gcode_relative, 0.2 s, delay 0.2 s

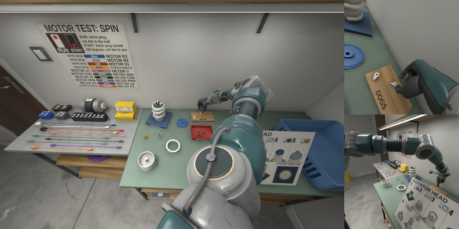R 294 -759 61, -1 -1 -100, 92 -40 0, 10, tips 15 29 124, 16 65 125, 7 44 74, -10 40 66, -22 39 60. Base. Head -55 45. Camera 97 -74 692, 40 -57 -71, -82 -57 0

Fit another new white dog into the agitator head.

G91 G1 X-0.2 Y0.4 Z-3.4 A-0.2 B-0.2 C0.3 S9.9
